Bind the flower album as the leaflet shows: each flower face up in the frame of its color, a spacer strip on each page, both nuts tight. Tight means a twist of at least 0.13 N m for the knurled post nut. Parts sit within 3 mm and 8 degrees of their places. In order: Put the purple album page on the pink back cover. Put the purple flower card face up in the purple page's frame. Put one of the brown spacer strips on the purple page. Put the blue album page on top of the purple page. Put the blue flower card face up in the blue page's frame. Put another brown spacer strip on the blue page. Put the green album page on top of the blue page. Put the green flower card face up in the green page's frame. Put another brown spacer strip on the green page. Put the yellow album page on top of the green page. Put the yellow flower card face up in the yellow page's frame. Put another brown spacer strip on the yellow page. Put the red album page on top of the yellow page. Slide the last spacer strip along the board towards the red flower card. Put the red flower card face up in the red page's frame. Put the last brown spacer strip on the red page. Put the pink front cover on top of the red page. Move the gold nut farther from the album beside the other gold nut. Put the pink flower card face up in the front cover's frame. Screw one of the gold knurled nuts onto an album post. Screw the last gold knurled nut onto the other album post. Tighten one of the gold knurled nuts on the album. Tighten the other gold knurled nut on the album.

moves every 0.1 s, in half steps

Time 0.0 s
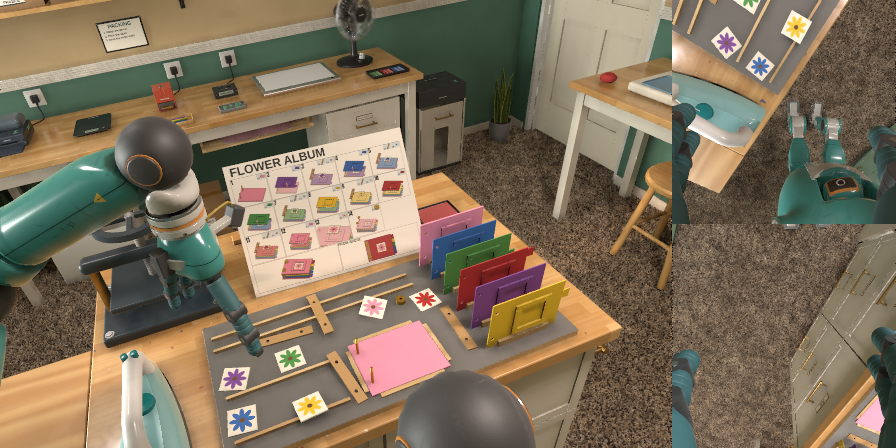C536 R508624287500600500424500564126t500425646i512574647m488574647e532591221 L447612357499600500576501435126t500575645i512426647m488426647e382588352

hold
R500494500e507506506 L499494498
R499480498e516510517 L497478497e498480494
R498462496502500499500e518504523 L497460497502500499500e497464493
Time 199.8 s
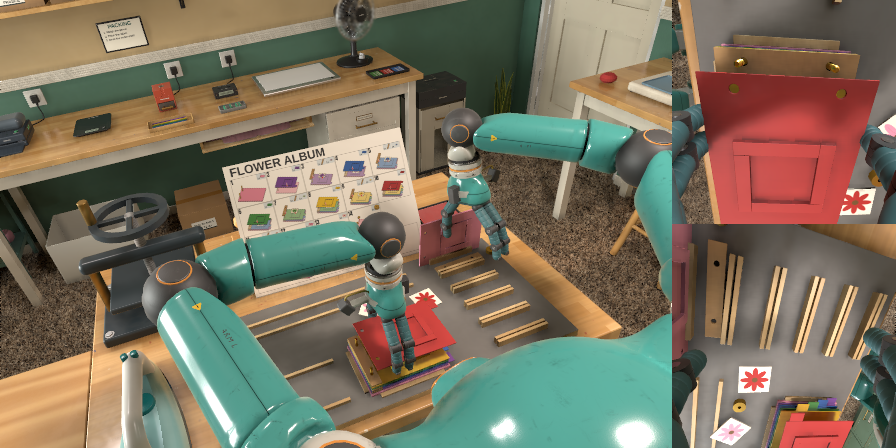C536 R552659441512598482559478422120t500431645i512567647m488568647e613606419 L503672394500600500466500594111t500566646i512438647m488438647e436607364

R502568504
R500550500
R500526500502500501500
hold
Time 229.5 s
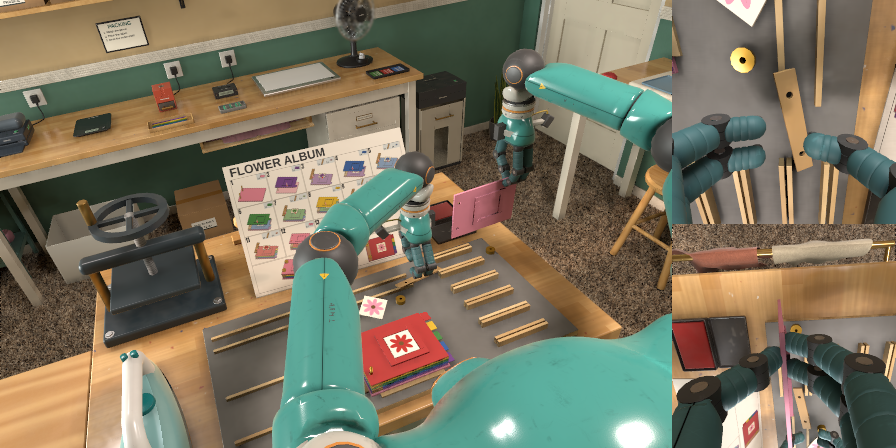C536 R578642473501600500534499406000t500492645i512507646m488507646e622598415 L522675444500600499473500596026t500522630i512480630m488479630e483613381

L496540510500474500500
L498540508502482501500
L498536503502490501500
L499530502501496498500
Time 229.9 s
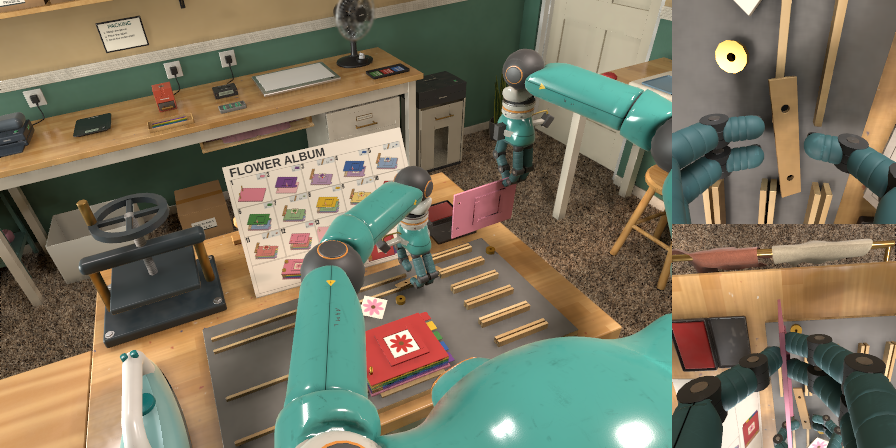C536 R578643473501600500534499406000t500492645i512507646m488507646e622598415 L522683445499600500462500592026t500522629i512479630m488479630e485618381

L500522500
L500514500
L498508503
L498502508
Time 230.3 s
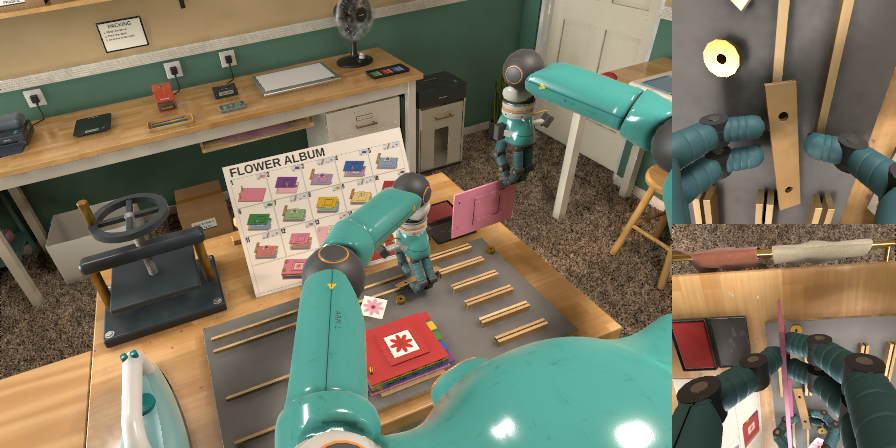C536 R578642473501600500534499406000t500492645i512507646m488507646e622598415 L522686445500600500461500592026t500522629i512479630m488479630e485620381

L495500511
L495500511
L494500513
L496500514
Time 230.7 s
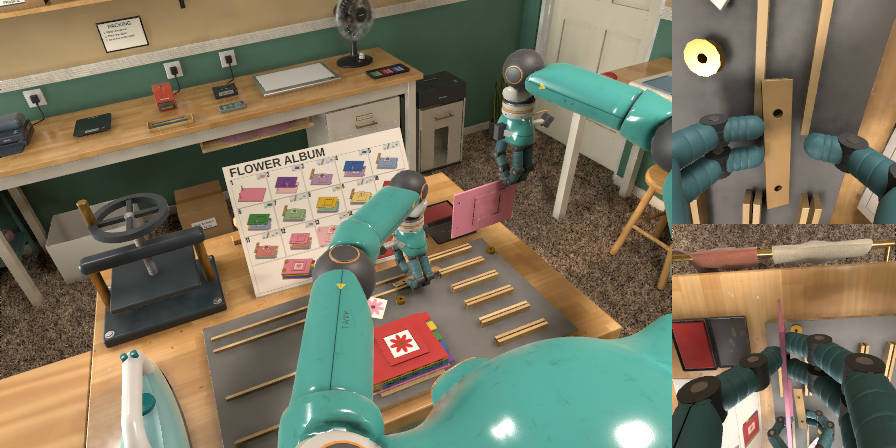C536 R577642473501600500534499406000t500492645i512507646m488507646e622598415 L521686448500600500462500592026t500522629i512479630m488479630e489620381

hold
L504500500
L515500498
L527500498
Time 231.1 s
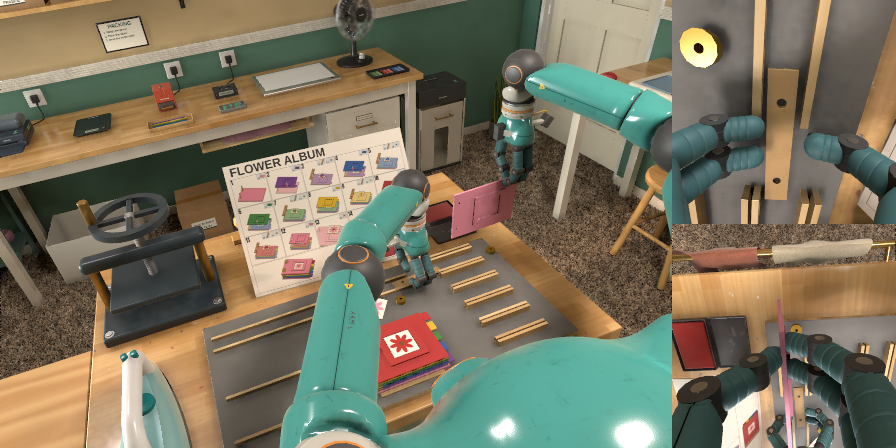C536 R577642473501600500534499406000t500492645i512507646m488507646e622598415 L523686449500600500462500592026t500522629i512479630m488479630e492620381

L526502500
L516504501
L504504500
hold
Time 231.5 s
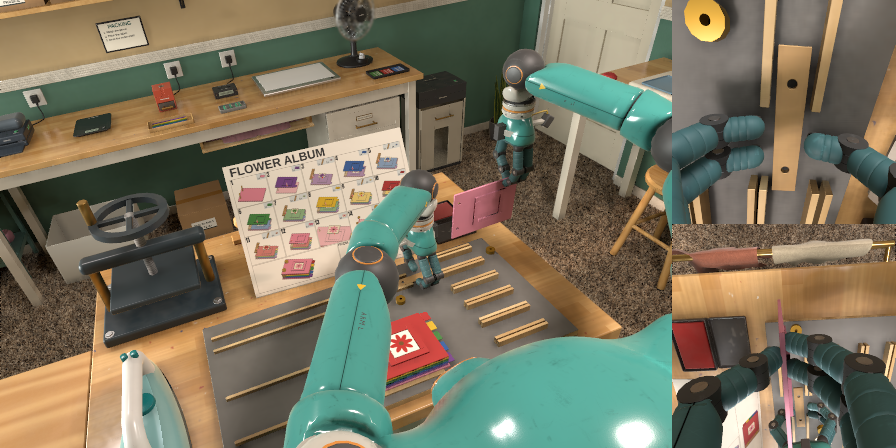C536 R578643473501600500534499406000t500492645i512507646m488507646e622598415 L526687449500600500462500592026t500522629i512479630m488479630e497621380

hold
hold
L501502503499502502500
L501506506
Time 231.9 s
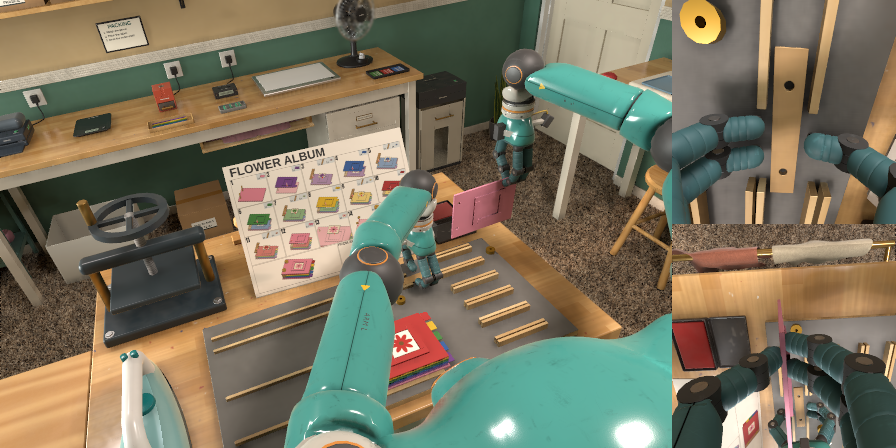C536 R577642473501600500534499406000t500492645i512507646m488507646e622598415 L525687449500600500462500593026t500522629i512479630m488479630e498621380

L503506502
L501506498
L498504499500502500500
Le525504494
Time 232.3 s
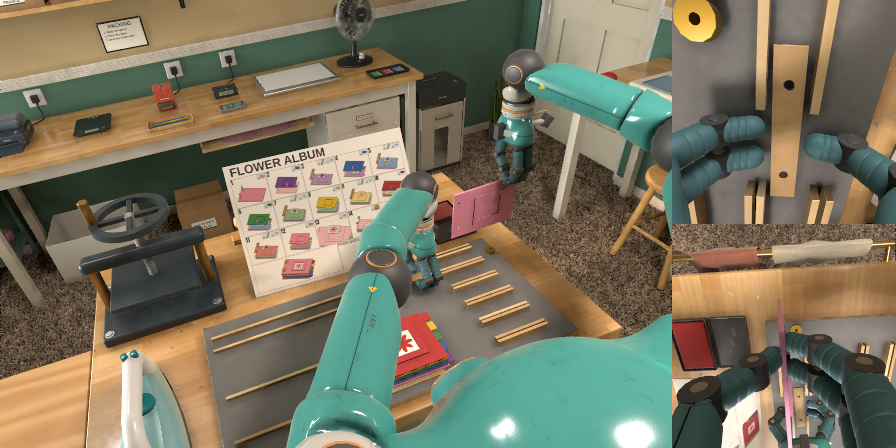C536 R577642473501600500534499406000t500492645i512507646m488507646e622598415 L525688449500600500463500593026t500522629i512479630m488479630e501622379

hold
Ri500483492m500481490 L501502498
hold
hold
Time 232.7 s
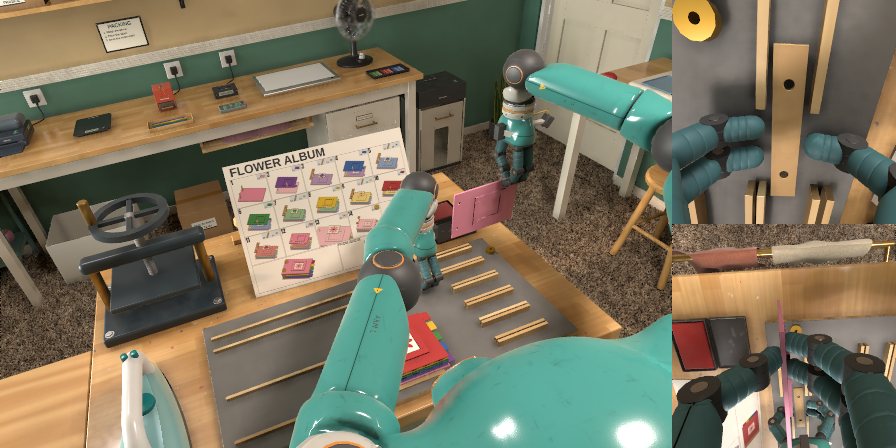C536 R578643473501600500534499406000t500492645i512507646m488507646e622598415 L526688449500600500463500593026t500522629i512479630m488479630e505622378

Lt500501500
hold
Lt500496500i500503500m500503500
Lt500494500i500510500m500510500
Lt500499500i500500501m500500501
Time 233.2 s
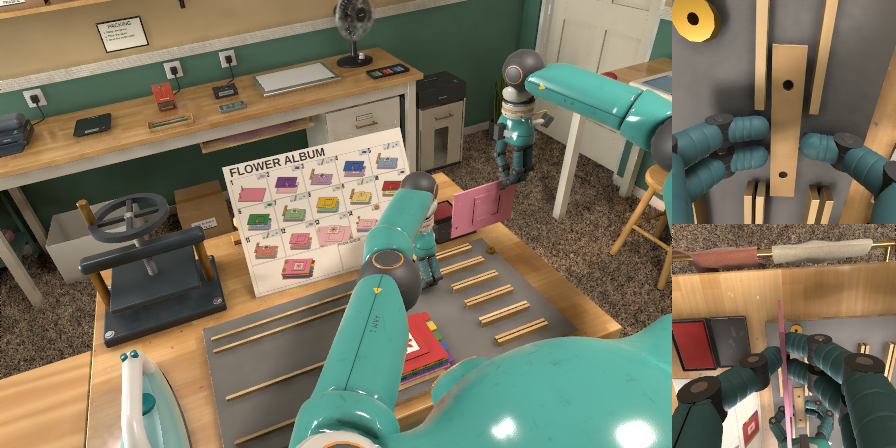C536 R577642473501600500534499406000t500492645i512507646m488507646e622598415 L526688449500600500463500593018t500518629i512484630m488483630e505622378

Lt500498499i500501499m500501499
Lt500497499i500501499m500501499
Li500502499m500502499
hold
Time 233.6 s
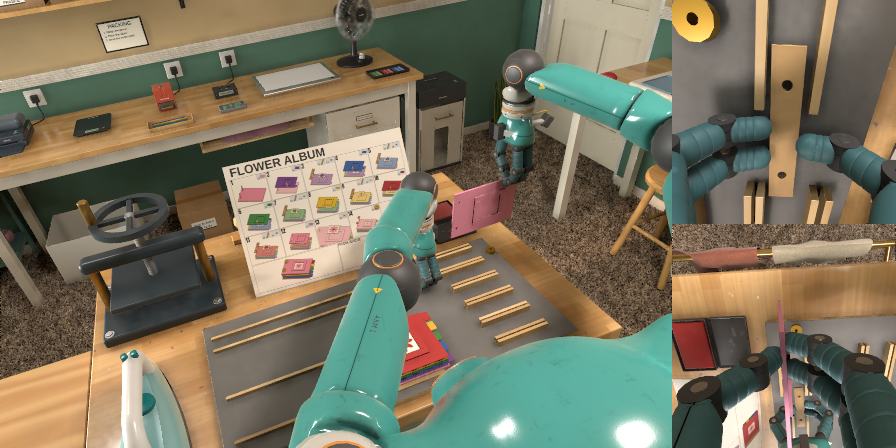C536 R578642473501600500534499406000t500492645i512507646m488507646e622598415 L526688449500600500463500593016t500517628i512484630m488484630e505622378

Li500502500m500501500
Lt500498500
L500500500m500501500
Lm500502500
L500498500
L500494500
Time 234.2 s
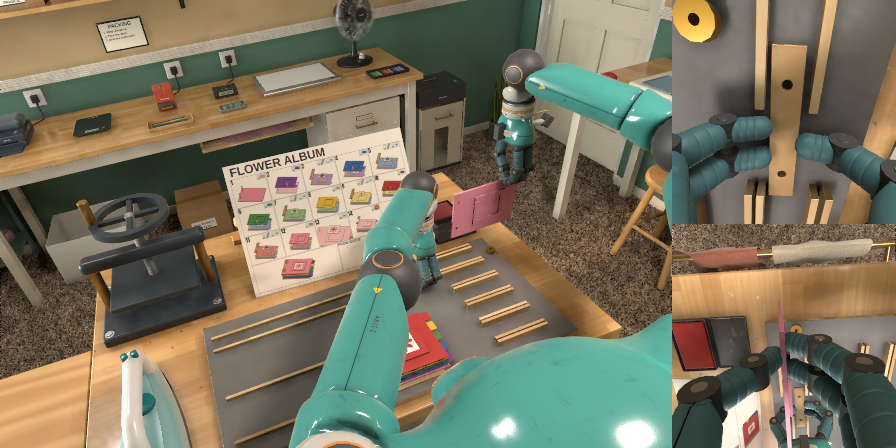C536 R578642473501600500534499406000t500492645i512507646m488507646e622598415 L526688449500600500463500593015t500516629i512484630m488484630e504622378

L500490500t500498499i500502499
L500484500
L500486500
L500490500
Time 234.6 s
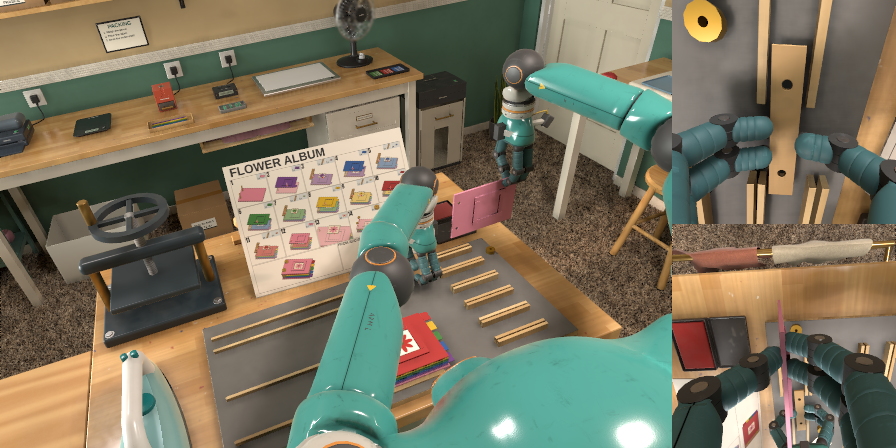C536 R577642473501600500534499406000t500492645i512507646m488507646e622598415 L526685449500600500463500593014t500516629i512485630m488485630e502621379

hold
hold
hold
L498492496500504500500i500502500
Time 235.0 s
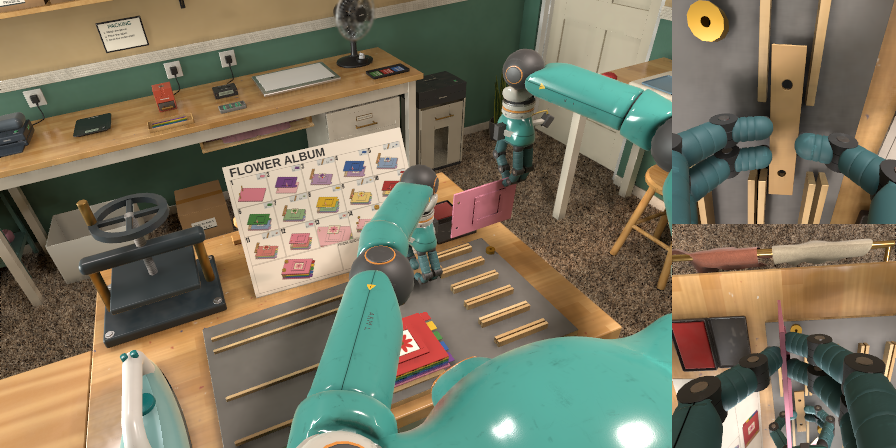C536 R578642473501600500534499406000t500492645i512507646m488507646e622598415 L526684449500600500463500593014t500516629i512485630m488485630e502620379

L495484490500508500500
L487476480500516500500
L483470471501526498500
L480468464501530498500
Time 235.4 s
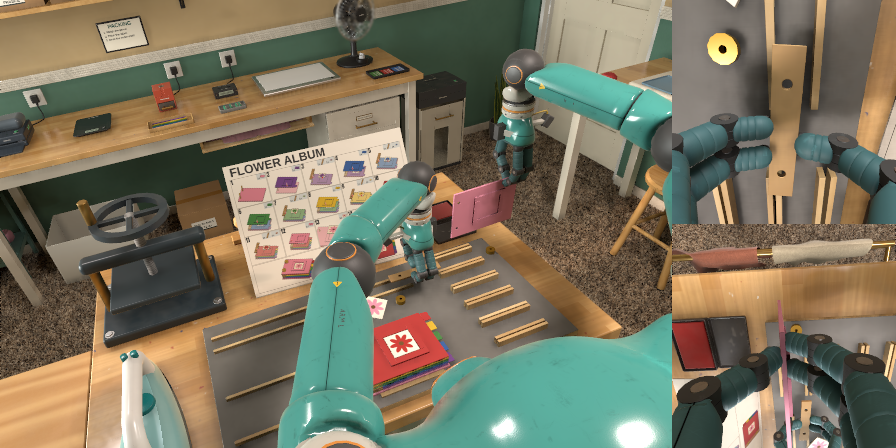C536 R578643473501600500534499406000t500492645i512507646m488507646e622598415 L523680445500600501475499597014t500516629i512485631m488485630e486618381

L479470459498532499500
L480472457498536499500
L478474456498536499500
L476482455500536500500
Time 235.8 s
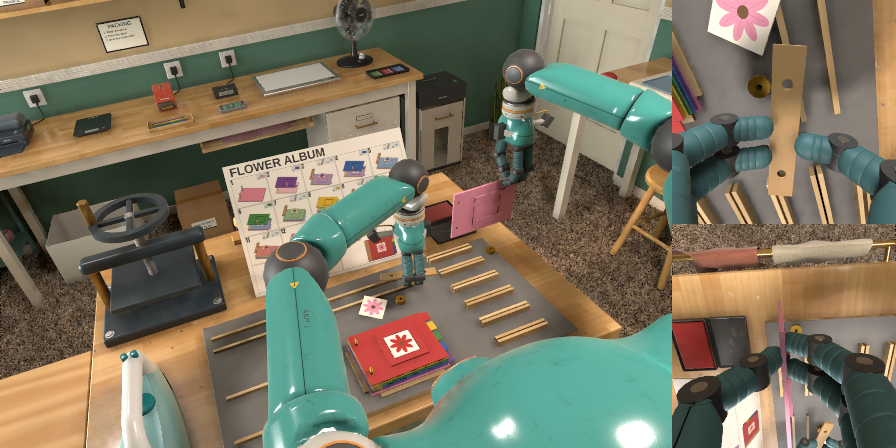C536 R578643473501600500534499406000t500492645i512507646m488507646e622598415 L519674437500600501497499600014t500516629i512485631m488485630e470615379

L474488454500538500500
L474494454498538499500
L476498455498538499500
L476500455501538498500
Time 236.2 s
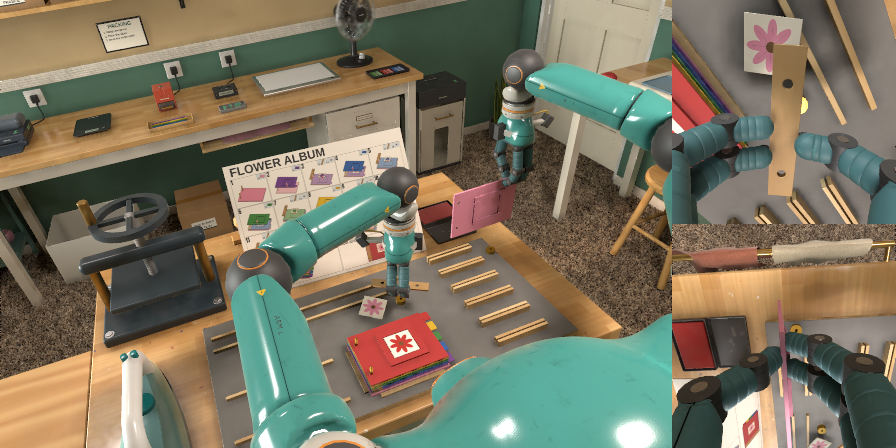C536 R578643473501600500534499406000t500492645i512507646m488507646e622598415 L513672426501600500528499596014t500516629i512485631m488485630e458615376

L474500454501538498500
L474500454500538500500
L476500455500538500500
L476500455500538500500
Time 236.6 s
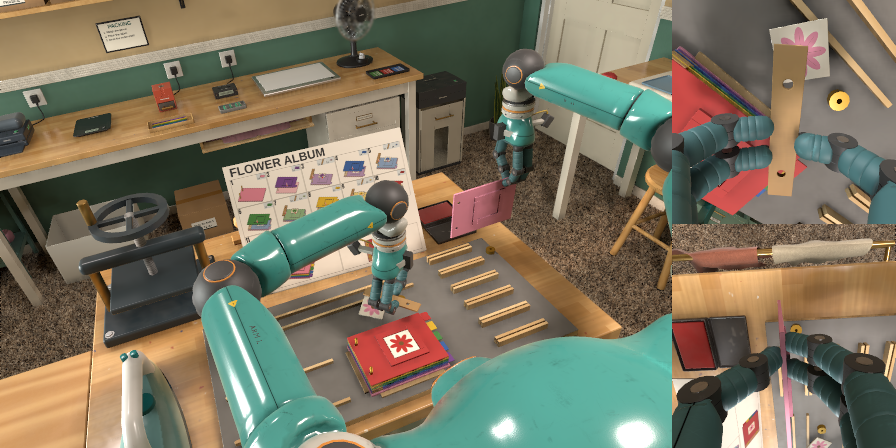C536 R577642473501600500534499406000t500492645i512507646m488507646e622598415 L509672417502600501551498586014t500516629i512485631m488485630e447615371

L474500454500538500500
L474500454500538500500
L474500454500538500500
L476500455500538500500
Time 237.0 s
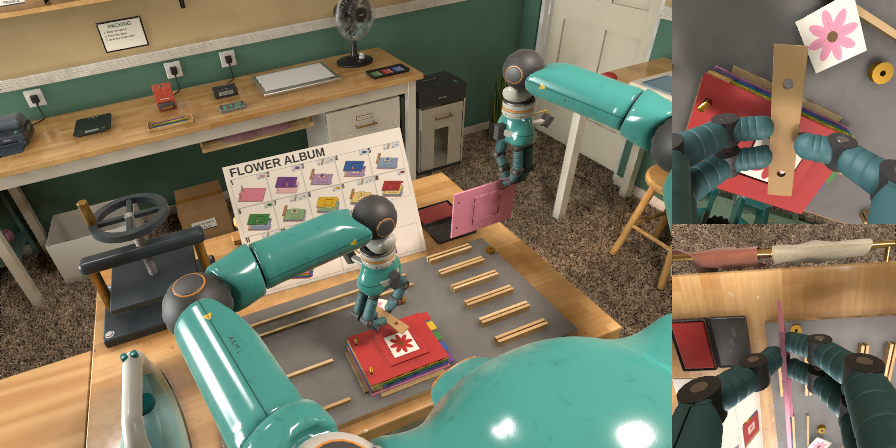C536 R578642473501600500534499406000t500492645i512507646m488507646e622598415 L502672406502600502576497565014t500516629i512485631m488485630e438615365

L476500455500538500500
L476504455500536500500
L478506456500534500500
L482508465500528500500
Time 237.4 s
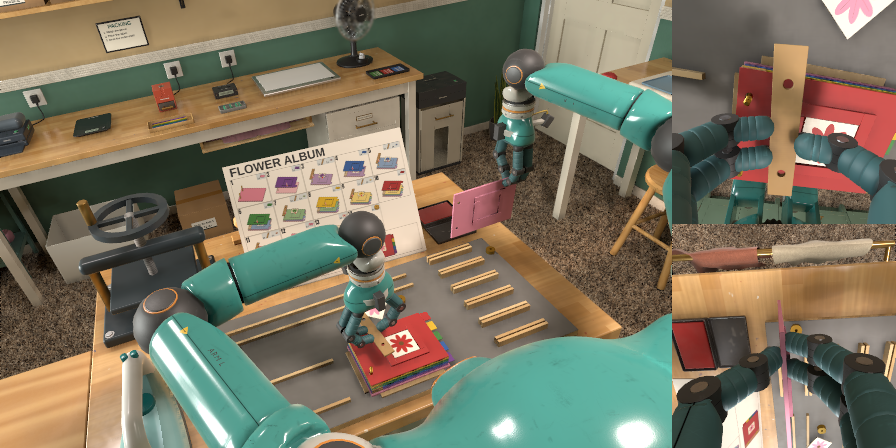C536 R578643473501600500534499406000t500492645i512507646m488507646e622598415 L497673396503600502590497543014t500516629i512485631m488485630e430615359

L488508478500520500500
L495504490
hold
L500500500
hold
